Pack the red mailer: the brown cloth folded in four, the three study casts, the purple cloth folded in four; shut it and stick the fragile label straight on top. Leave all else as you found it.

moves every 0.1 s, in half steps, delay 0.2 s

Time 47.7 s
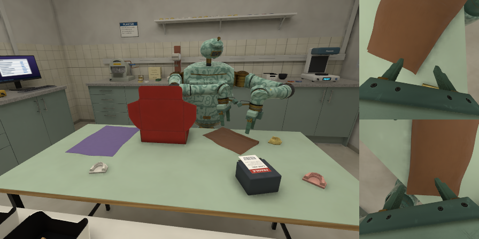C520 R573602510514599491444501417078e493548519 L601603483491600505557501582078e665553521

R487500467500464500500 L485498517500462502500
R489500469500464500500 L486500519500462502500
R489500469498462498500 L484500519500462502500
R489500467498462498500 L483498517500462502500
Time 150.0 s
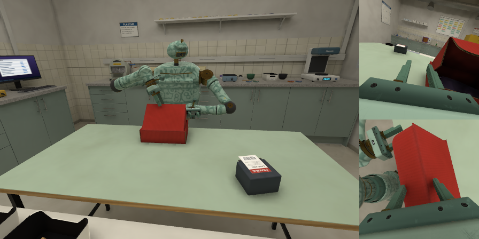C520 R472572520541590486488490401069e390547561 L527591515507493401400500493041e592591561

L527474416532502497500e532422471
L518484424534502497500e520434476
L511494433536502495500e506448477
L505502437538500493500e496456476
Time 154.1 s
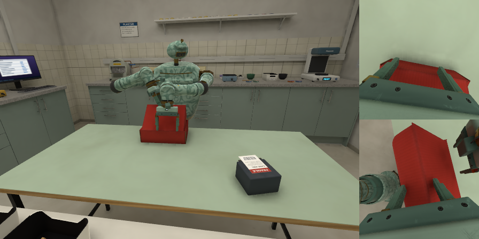C520 R472575521540590482488485402069e390548562 L483596473498598482401500512100e536549534

R499526488476500504500e495538508 L479520518
R499528484482500503500e500536506 L491510517500502500500
R498530478490500501500 L499506516
R496528476496500500500 L499506514
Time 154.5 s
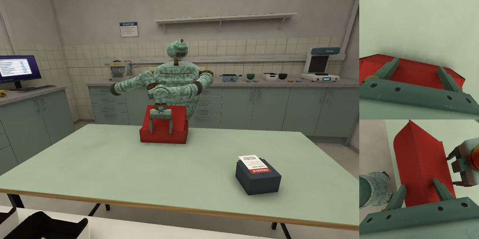C520 R472580520539587469489471405070e388554564 L475601476498598482401500511100e527550537

R496526476502500500500 L501504510
R496524480500500500500 L500504506
R499524490494502500500
R500522498490502503500
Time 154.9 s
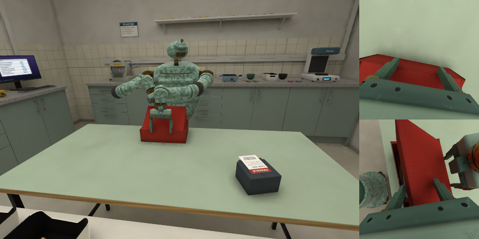C520 R472585515539586468489470405070e389559564 L475601478498598482401500512100e529551536

R500522504490500503500
R500520506492500501500
R501516508496500500500
R500510506
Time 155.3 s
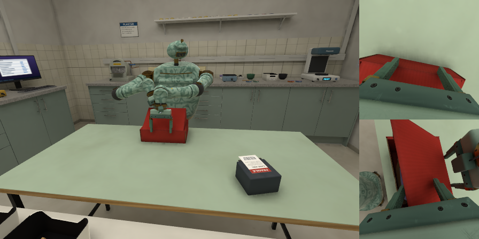C520 R472589515538584462489464407071e389563566 L475601478497598482401500512100e529551536

R500506504
hold
R500504502502500500500
hold
hold
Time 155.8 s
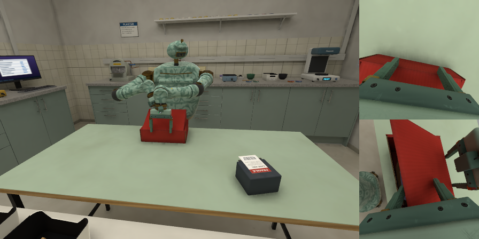C520 R472591515538584460489462408071e388564567 L475601478497598483401500512100e530551536

R500502504508500499500
R500502506514500499500
R501504510522500498500
R503506512528500498500
R503506510532500497500
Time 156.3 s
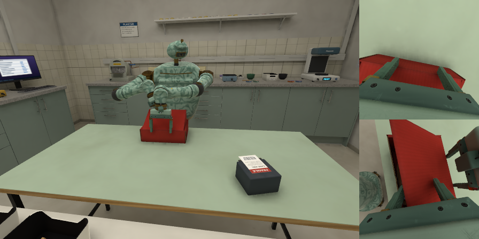C520 R472591516539585464489465407071e388564566 L475601478497598483401499512100e530551536

R503506508532500495500
R502508506532500495500
R502510506534500495500
R502516504536500497500
